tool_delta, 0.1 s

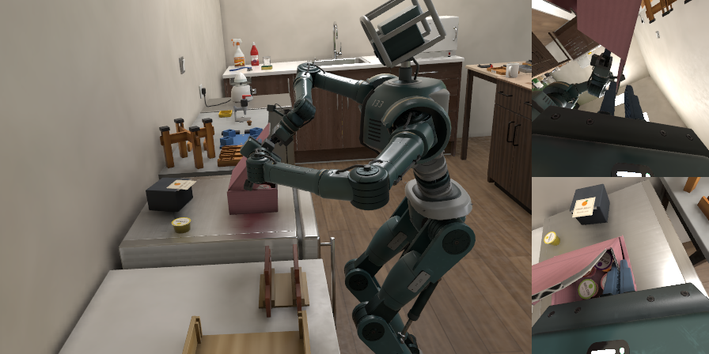R -50 480 1524, -74 67 1, 6 4 100, 3. L -39 395 1325, 4 -1 100, -76 -64 2, 16. Base. Camera 671, -3 35 94, 100 7 0

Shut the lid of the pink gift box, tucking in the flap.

R500500500500500500502 L501500516500500500497 B500500500
